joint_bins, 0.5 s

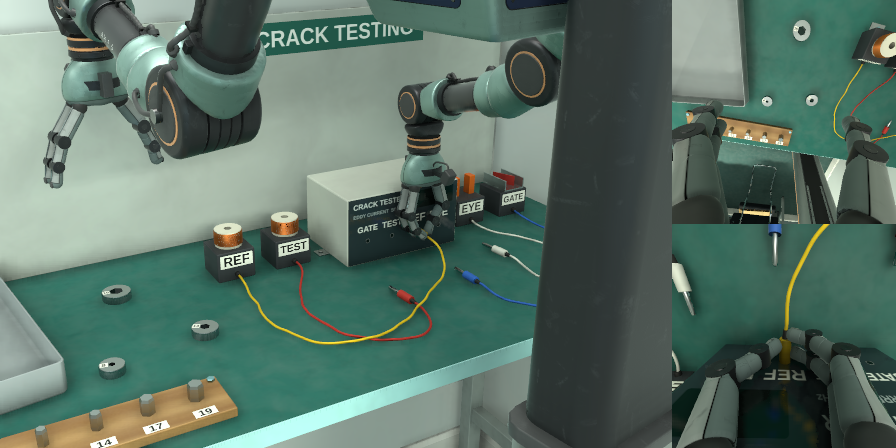R joints 24 11 50 11 -77 -93, 507 -343 54, -6 1 -100, 7 100 0, 6, tips 0 -11 143, 12 11 145, -12 13 145. L joints 31 -3 81 -3 -113 91, 568 215 278, 0 0 -100, 0 -100 0, 126, tips 0 75 145, 12 -74 147, -12 -74 147. Torso joints 930. Base. Camera -446 597 616, 73 -57 -38, -61 -79 0

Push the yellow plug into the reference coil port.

107 126 173 127 105 137 46 128 113 134 128 141 132 128 141 132 128 128 128 128 128 128 255 128 128 128 128 128 128 128 128 128 128 128 128 128
